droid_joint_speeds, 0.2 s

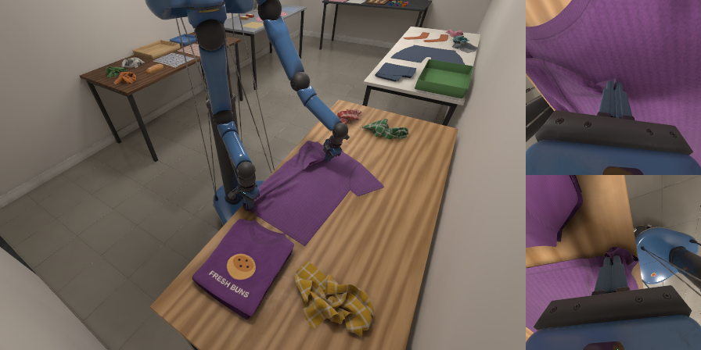R joints 35 -7 88 0 -81 -119, 328 -391 825, 0 0 -100, -99 11 0, 4. L joints -16 31 36 -3 -81 -107, 513 101 834, -21 12 -97, 81 -54 -24, 3. Torso joints 835. Base. Camera 858 -1035 1798, -41 60 -68, 84 54 -4

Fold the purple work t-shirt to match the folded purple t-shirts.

[-0.08, 0.07, -0.11, 0.02, 0.05, 0.08, 1.00, 0.00, 0.19, -0.40, 0.00, 0.21, 0.01, 1.00, 0.000, 0.000, 0.000, 0.00]
